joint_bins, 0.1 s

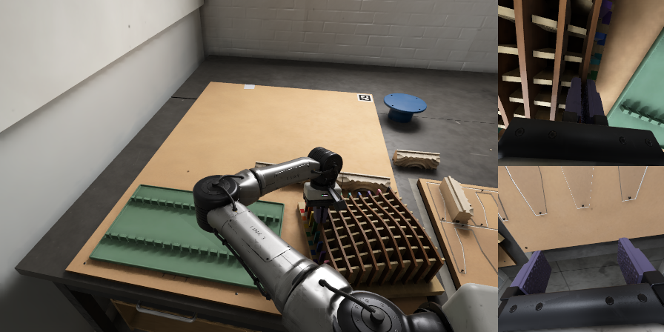R joints 84 76 -70 128 97 -102 52, 379 -360 220, 0 0 -100, 0 -100 0, 94. L joints 80 53 -87 106 -81 93 -113, 457 265 94, -29 -7 -96, -25 97 0, 6. Torso joints 239. Camera -130 357 756, 75 16 -64, 20 -98 -1

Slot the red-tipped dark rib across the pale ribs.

128 128 128 128 128 128 128 255 128 128 128 128 128 128 128 54 128
